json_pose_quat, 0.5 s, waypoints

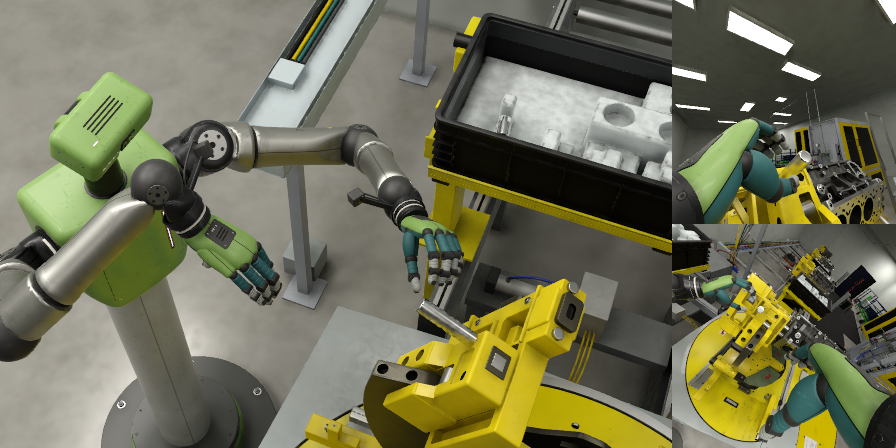R 462 0 1465, 0 0 -100, 92 39 0, 96, tips 15 -12 123, 21 106 124, 4 106 125, -13 107 122, -28 104 102. L 629 257 1342, 69 -66 -30, -52 -16 -84, 41, tips 15 -19 124, 21 -75 125, 4 -75 125, -12 -75 122, -27 -77 109. Camera 1139 -422 2678, -43 40 -81, 70 71 -2
{"right": {"position": [0.462, 0.000, 1.465], "rotation": [0.000, 0.553, 0.833, 0.000], "gripper": 0.096, "thumb": [0.015, -0.012, 0.123], "index": [0.021, 0.106, 0.124], "middle": [0.004, 0.106, 0.125], "ring": [-0.013, 0.107, 0.122], "little": [-0.028, 0.104, 0.102]}, "left": {"position": [0.629, 0.257, 1.342], "rotation": [0.091, -0.490, 0.640, -0.585], "gripper": 0.041, "thumb": [0.015, -0.019, 0.124], "index": [0.021, -0.075, 0.125], "middle": [0.004, -0.075, 0.125], "ring": [-0.012, -0.075, 0.122], "little": [-0.027, -0.077, 0.109]}}

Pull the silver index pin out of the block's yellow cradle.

{"left": {"position": [0.678, 0.225, 1.332], "rotation": [0.074, -0.460, 0.657, -0.593], "thumb": [0.015, -0.020, 0.124], "index": [0.021, -0.074, 0.125], "middle": [0.004, -0.074, 0.125], "ring": [-0.012, -0.073, 0.122], "little": [-0.027, -0.076, 0.109]}}
